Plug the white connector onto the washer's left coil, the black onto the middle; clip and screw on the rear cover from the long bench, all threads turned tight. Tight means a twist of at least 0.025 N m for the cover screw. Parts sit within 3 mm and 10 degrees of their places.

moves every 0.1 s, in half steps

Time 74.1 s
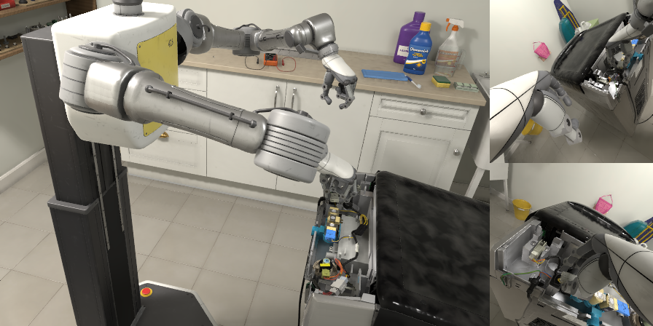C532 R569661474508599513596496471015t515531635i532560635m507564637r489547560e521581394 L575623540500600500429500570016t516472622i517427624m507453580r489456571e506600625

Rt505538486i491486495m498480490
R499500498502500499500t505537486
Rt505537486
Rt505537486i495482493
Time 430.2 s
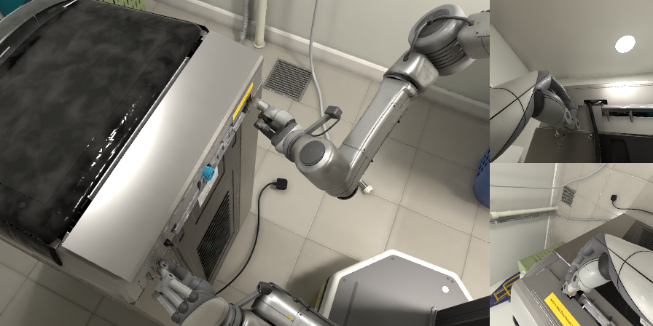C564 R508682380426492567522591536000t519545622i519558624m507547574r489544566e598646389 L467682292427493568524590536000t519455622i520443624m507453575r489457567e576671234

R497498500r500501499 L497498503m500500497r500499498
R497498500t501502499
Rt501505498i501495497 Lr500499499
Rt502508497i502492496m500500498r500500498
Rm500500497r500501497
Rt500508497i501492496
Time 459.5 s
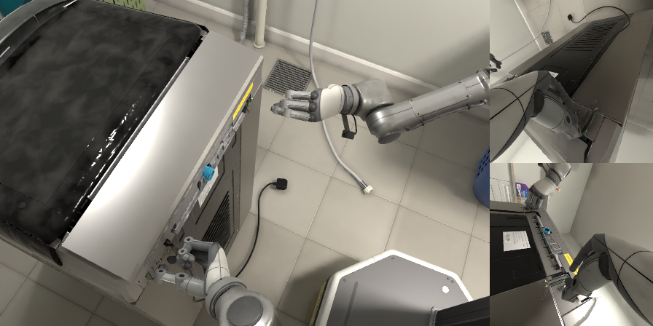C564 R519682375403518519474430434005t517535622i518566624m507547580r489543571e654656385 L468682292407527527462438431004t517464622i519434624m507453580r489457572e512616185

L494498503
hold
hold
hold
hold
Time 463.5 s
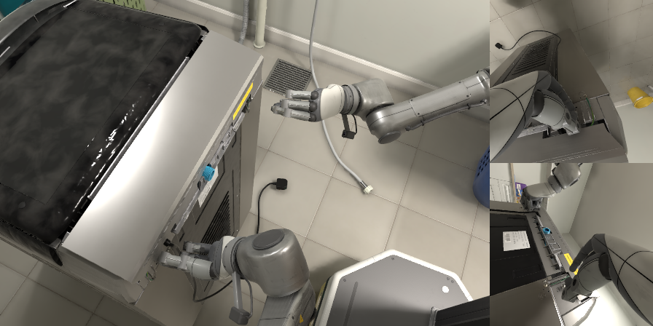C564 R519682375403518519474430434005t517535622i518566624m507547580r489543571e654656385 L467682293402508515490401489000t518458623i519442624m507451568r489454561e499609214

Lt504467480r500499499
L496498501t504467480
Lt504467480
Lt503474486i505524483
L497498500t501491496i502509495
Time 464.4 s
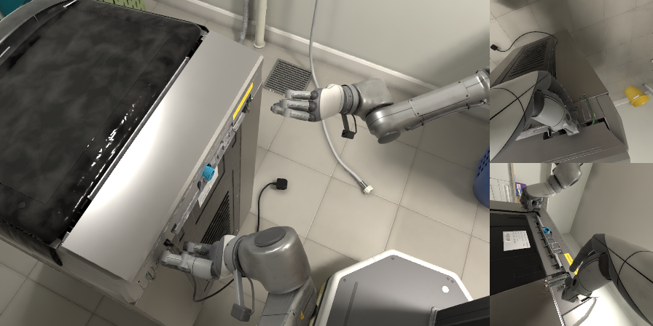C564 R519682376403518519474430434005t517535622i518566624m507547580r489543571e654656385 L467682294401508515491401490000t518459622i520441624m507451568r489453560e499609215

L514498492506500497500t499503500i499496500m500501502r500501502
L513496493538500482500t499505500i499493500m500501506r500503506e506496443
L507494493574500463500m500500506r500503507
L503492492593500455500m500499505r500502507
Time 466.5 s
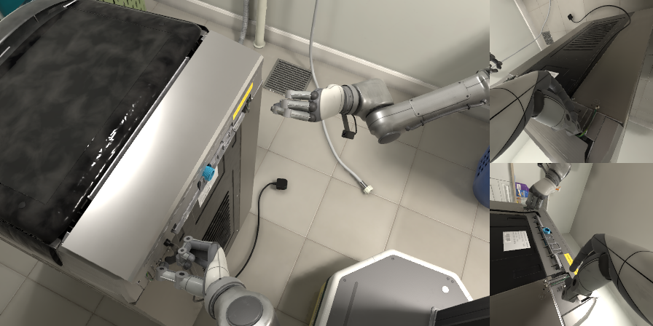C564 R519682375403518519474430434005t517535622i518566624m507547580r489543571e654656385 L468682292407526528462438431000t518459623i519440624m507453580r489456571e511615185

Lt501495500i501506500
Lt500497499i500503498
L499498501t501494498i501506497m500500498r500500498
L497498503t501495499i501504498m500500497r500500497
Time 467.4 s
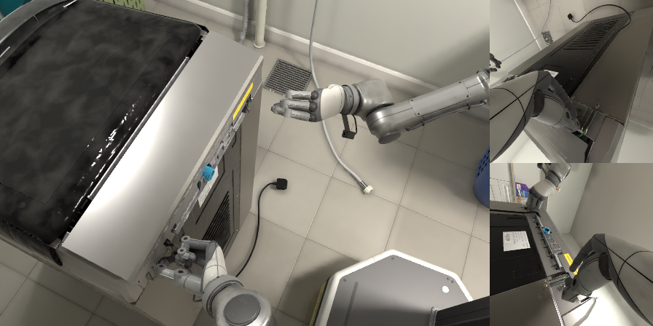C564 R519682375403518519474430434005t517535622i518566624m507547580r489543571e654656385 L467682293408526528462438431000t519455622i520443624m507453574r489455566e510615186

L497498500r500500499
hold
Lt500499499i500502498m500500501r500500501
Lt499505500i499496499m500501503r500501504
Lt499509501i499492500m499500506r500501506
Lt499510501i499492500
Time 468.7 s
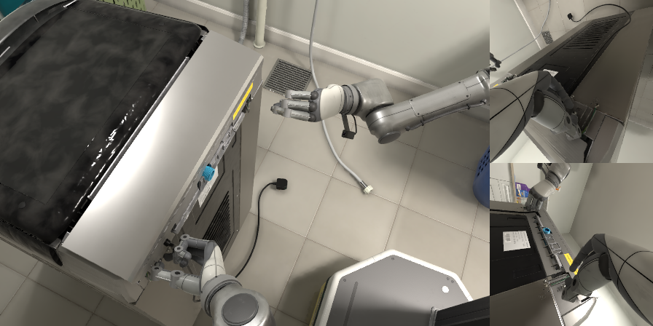C564 R519682375403518519474430434005t517535622i518566624m507547580r489543571e654656385 L466682293407526528462438431005t517465622i519434624m507453580r489456571e510615186

Li500501500
Lt500496500i500505500
hold
Li500505500
Lt501496501i501505500
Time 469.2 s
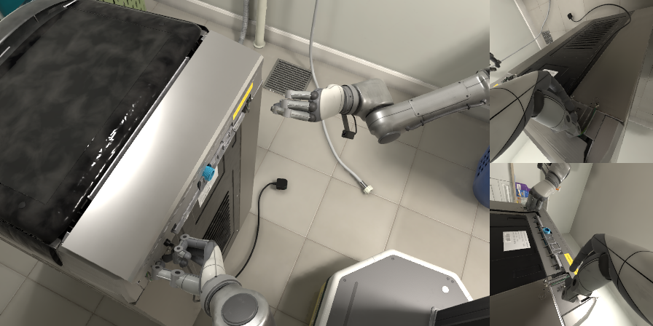C564 R519682375403518519474430434005t517535622i518566624m507547580r489543571e654656385 L466682293407526528462438431000t518462622i519439624m507453580r489456571e510615186

Li501505500
Lt501496501i501505500
Lt501495500
Lt501495498i501505497
Lm500500499r500500498
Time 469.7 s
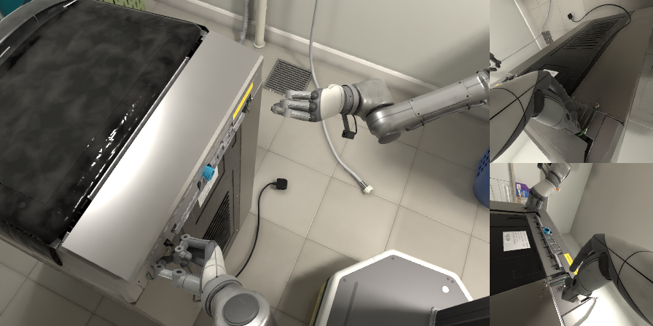C564 R519682375403518519474430434005t517535622i518566624m507547580r489543571e654656385 L467682293407526528462438431000t518459623i520442624m507453580r489456571e510615186

L499500501499500501500t501493497i501507496m500500498
L499500501487500507500t501492497i501508496m500500497r500500497
L499500501473500513500t501491497
L499500504466500517500t501490497i501509496m500500498r500500498
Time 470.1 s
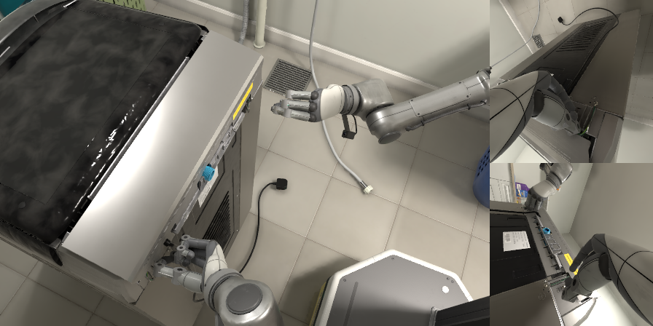C564 R519682375403518519474430434005t517535622i518566624m507547580r489543571e654656385 L467682293406524525466428439000t518459622i520442624m507453577r489456568e507613190

L497500503465500518500t501489496i501510495m500500498e467472558
L497500503465500515500
L497500503465498515500t501488495i502511494r500499499
L497500503465498518500t501487495i502512494m500500499
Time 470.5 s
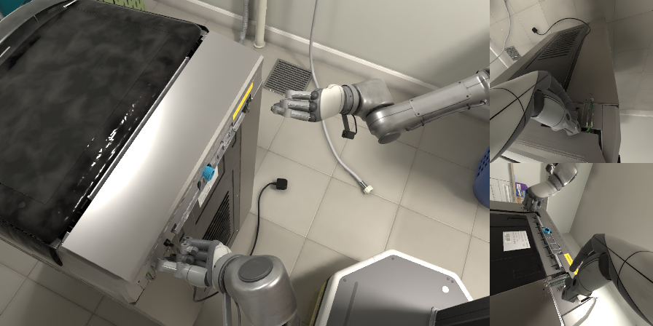C564 R519682375403518519474430434005t517535622i518566624m507547580r489543571e654656385 L467682293403518519476412459000t518459623i519442624m507453575r489456567e502608200

L497500503465500518500t502486494i503513493
L496500501465500515500t502485494i503514493m500500499r500500499
L496500501465500515500t502485494i503514492
L494502500465498518500t502484493i502515491m500500499
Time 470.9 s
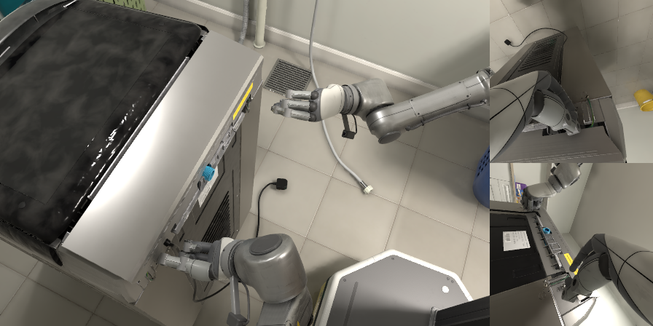C564 R519682376403518519474430434005t517535622i518566624m507547580r489543571e654656385 L467682294402511516487402483000t518459623i519442624m507453574r489456566e499607211

L496500501465498518500t502483493i503516491r500500499
L496500501466498517500t502482492e496498561
L496500501467500515500t502482492i504517490m500500499
L494500500477500511500t502481491i503518489
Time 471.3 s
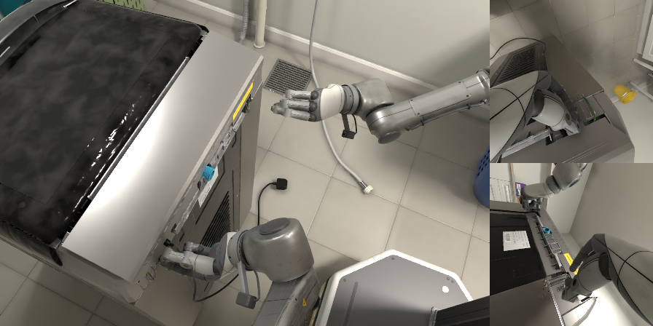C564 R519682376403518519474430434005t517535622i518566624m507547580r489543571e654656385 L467682294401503514498400507000t518459623i519442624m507453573r489456565e498607223

R501498499 Lt502480491
Lt502479490i504519488r500499499
Lt502479490i504520488m500500499
L496498499t502483493i503516491r500500499
Lt501494498i501506497r500501500
L499498499t500501500i500499500m500500501r500501501
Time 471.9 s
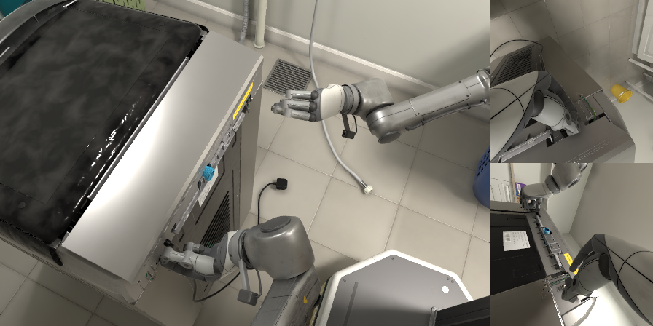C564 R519682376403518519474430434005t517535622i518566624m507547580r489543571e654656385 L467682294401502514499400508000t518459623i519442624m507453572r489455564e498608225

L501498496m500500501
L504498496t500502500i500498500
L510498493
L514496492506500497500t499504500i499495500m500500502r500500502
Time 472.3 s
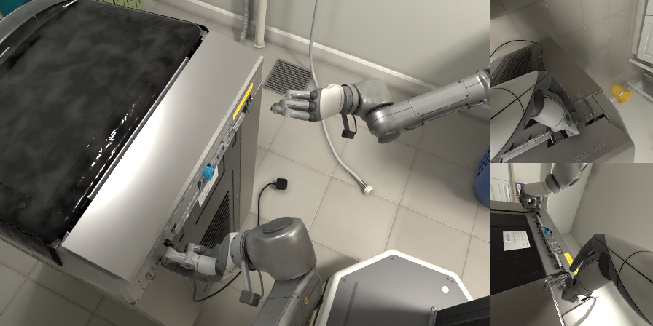C564 R519682376403518519474430434005t517535622i518566624m507547580r489543571e654656385 L468682293401503514499400508000t518461623i519441624m507453573r489456565e498608224

L513496493533500485500t499505500i499493500m500501504r500501504
L509494494564500471500m500500505r500501505
L501492493579500463500t500502500m500501503
L499492493581502462500m500500502r500500502
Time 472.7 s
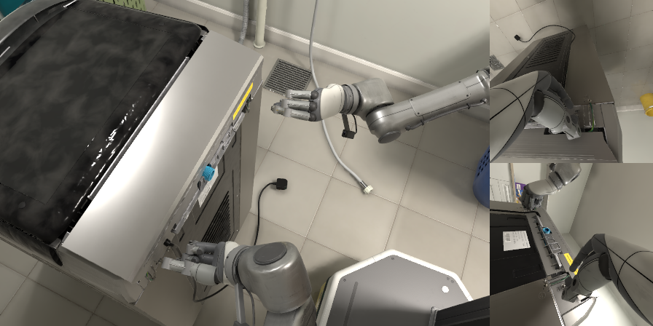C564 R519682376403518519474430434005t517535622i518566624m507547580r489543571e654656385 L469682292403516517479409465005t517465623i519434624m507454578r489457570e500608207

L500492494581504462500m500500502r500500501
L500494494578504465500
L500496494548502478500
L499500496520502492500e517512475
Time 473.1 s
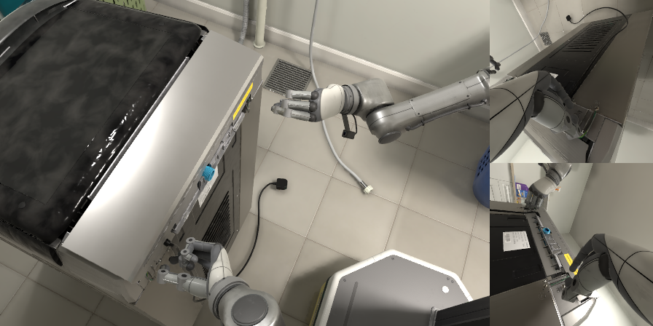C564 R519682375403518519474430434005t517535622i518566624m507547580r489543571e654656385 L469681292407527526463438431005t517465623i519434624m507454580r489457571e509613186

L496498504
L494500506
L493498504
L494498503
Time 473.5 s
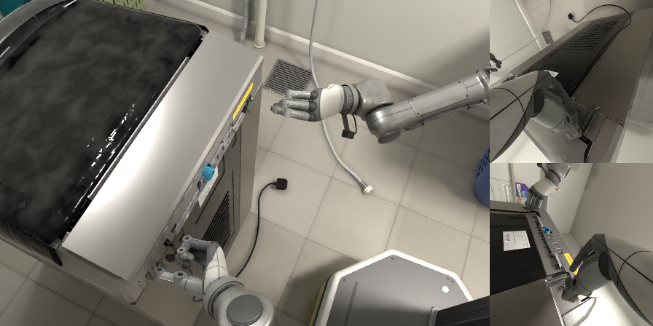C564 R519682376403518519474430434005t517535622i518566624m507547580r489543571e654656385 L467682293407526527462439431005t517465623i519434624m507454580r489457571e509613186

hold
hold
L501498499
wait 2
L500498500
L497498500499502501500
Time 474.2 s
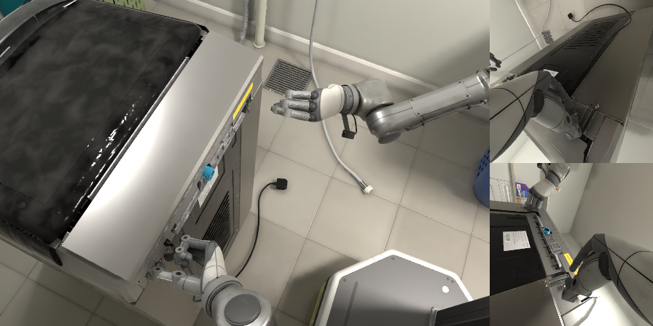C564 R519682375403518519474430434005t517535622i518566624m507547580r489543571e654656385 L467682293407526528462439431005t517465623i519434624m507454580r489457571e509613186

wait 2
L499498501
Lt500498500i500503500
Lt501495500i501506500
hold
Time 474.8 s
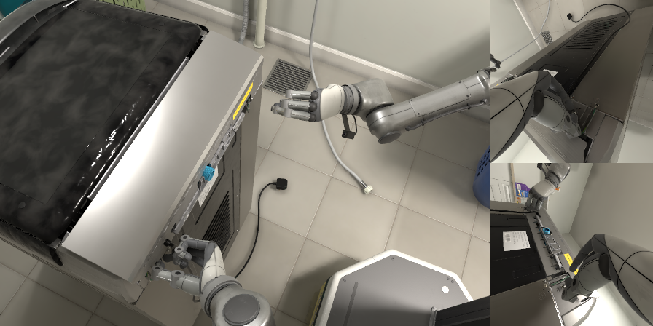C564 R519682375403518519474430434005t517535622i518566624m507547580r489543571e654656385 L466682293408526528462438431000t518462622i519437624m507454580r489457571e509613187

L500498500t501495500i501506499
Lt501495500i501506499
hold
Lt500499500i500501500
Lt501488495i502512493m500499499r500500499
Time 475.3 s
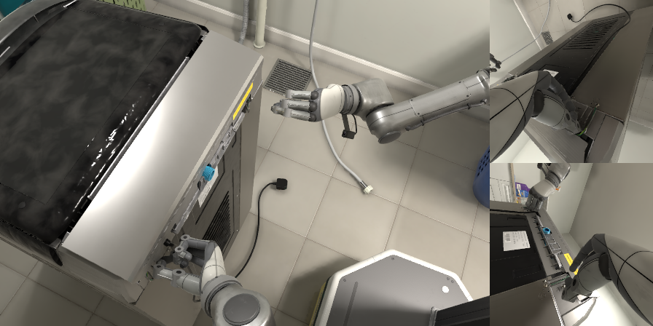C564 R519682375403518519474430434005t517535622i518566624m507547580r489543571e654656385 L467681293408526528462438431000t518458623i520442624m507454580r489457571e509613187

Lt503476487i505523484m500500497r500500497
Lt504467480i506530475m500500496
L500500500497498500500t504468480r500500497
L499500501486498506500t505466480i507530475m500500497r500500497
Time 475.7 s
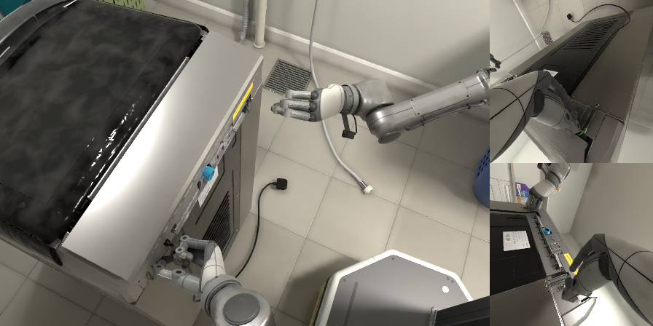C564 R519682375403518519474430434005t517535622i518566624m507547580r489543571e654656385 L467681293407526527462438432000t518458623i520442624m507453576r489457568e509613187

L499500501473500513500t505467480m500500497r500500497
L497500503467500515500t504467480m500500497r500500497
L497502503466500517500t504467480m500500497r500499497
L497502503465500518500t505467480m500500497r500499497
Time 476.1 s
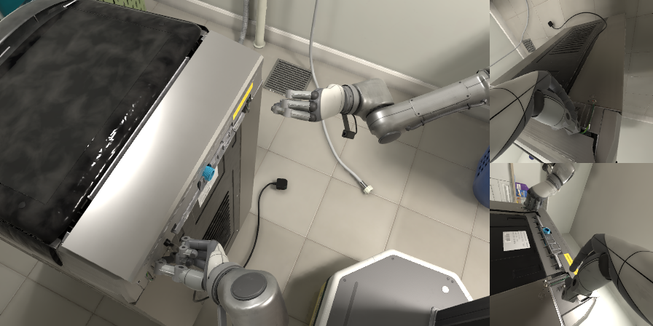C564 R519682375403518519474430434005t517535622i518566624m507547580r489543571e654656385 L467682293405522522469421447000t518458623i519441624m507453573r489456564e503608196

L497502503463500517500t505467480m500500497
L496502501465500515500t505467480m500500497r500499498
L496502501466500517500t505467480m500499498
L496502501465498518500t504467480m500499498r500499499e486492562
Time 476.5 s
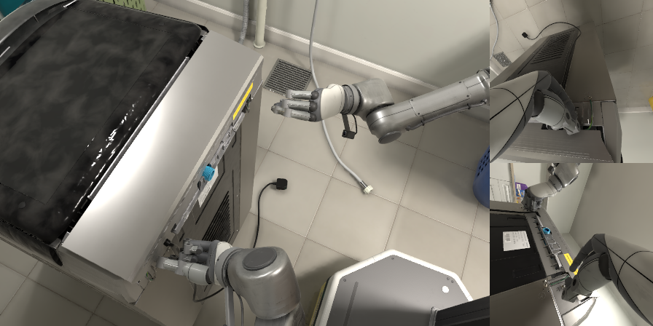C564 R519682376403518519474430434005t517535622i518566624m507547580r489543571e654656385 L467682293403515518479407469000t518458623i519441624m507453569r489455561e499605207

L496502501465498518500t504467480m500498499r499498499
L494502500465498518500t504467480
L496502499466500517500t504467480
L496502499465500515500t504467480
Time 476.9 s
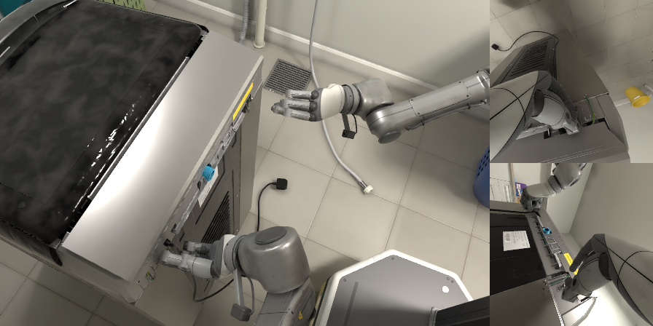C564 R519682376403518519474430434005t517535622i518566624m507547580r489543571e654656385 L467682294401507515492401493000t518458623i519441624m507451568r488453560e497605219

L494502497467498515500t504467480
L494500497477498511500t504467480
Lt504468480
L494498497499500501500t504468480
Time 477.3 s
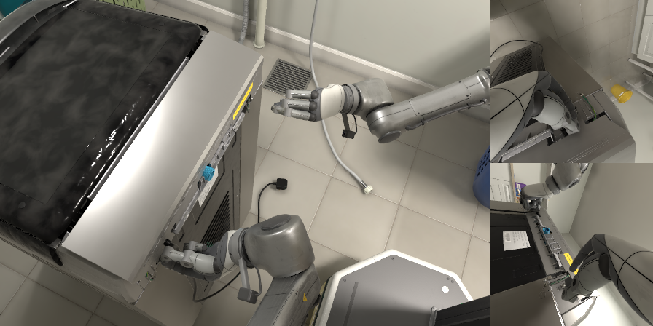C564 R519682376403518519474430434005t517535622i518566624m507547580r489543571e654656385 L467682294401503514499400509000t518457623i519441624m507451568r488453560e498606226

Lt504468480
Lt503475486i506525483
L496498496t501491496i502509495
L497498494t500501500i500499500
L500498492
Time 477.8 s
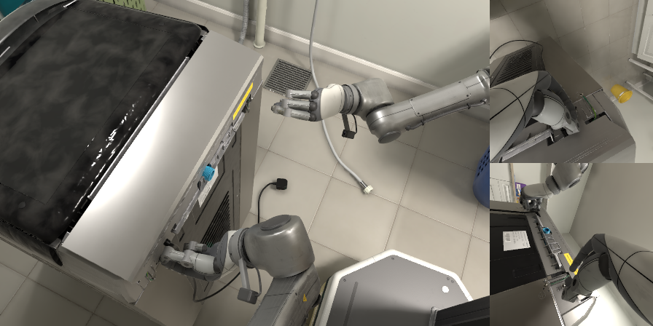C564 R519682376403518519474430434005t517535622i518566624m507547580r489543571e654656385 L467682294401503514499400509000t518458623i519441624m507451568r488453560e498606226

L503498492t500501500i500498500
L509498492t500502500
L514498492506500497500t499503500i499497500
L513496493533500485500t499506500i499494500m500501504r500502504e499492453
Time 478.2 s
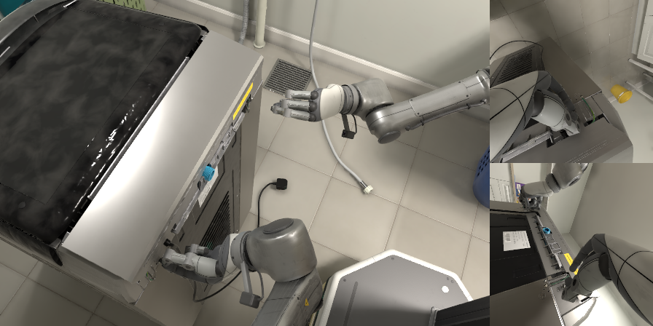C564 R519682376403518519474430434005t517535622i518566624m507547580r489543571e654656385 L468682293401503514498400507000t518460623i519439624m507451568r488453560e498606224

L509494494564500471500m500502508r501503507e502488408
L503492494578500462500m499502508r501503507
L501494493581502462500m499501507r500501506
L500492494584502462500m499500505r500500504
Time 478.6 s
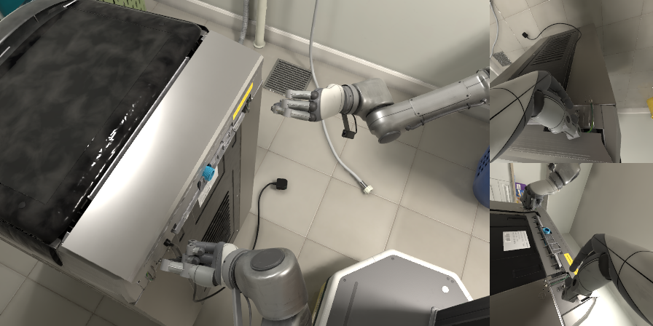C564 R519682376403518519474430434005t517535622i518566624m507547580r489543571e654656385 L469682292403519518475412459005t517464623i518434624m507453576r489456568e500605202

L500494494576502463500m500500502r500500503
L499496493548504478500m500499502
L499498496518504493500
hold
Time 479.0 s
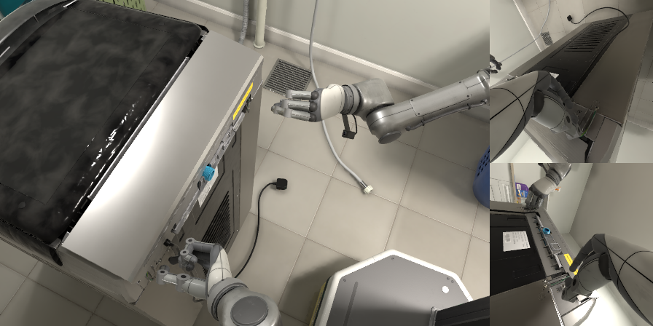C564 R519682375403518519474430434005t517535622i518566624m507547580r489543571e654656385 L469682292407527527462438431005t517465623i518433624m507453579r489456571e508611186

Lm500500501
hold
hold
hold
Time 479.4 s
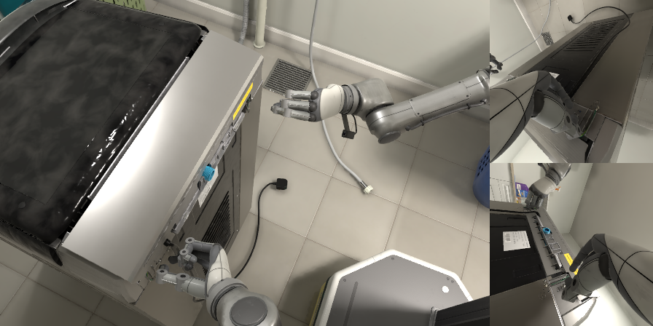C564 R519682375403518519474430434005t517535622i518566624m507547580r489543571e654656385 L469682292408526528462438431005t517465623i518433624m507453580r489456571e509611186

hold
L503498500
hold
hold
L503498500
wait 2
L499498501
L494498503t500497500i500502500
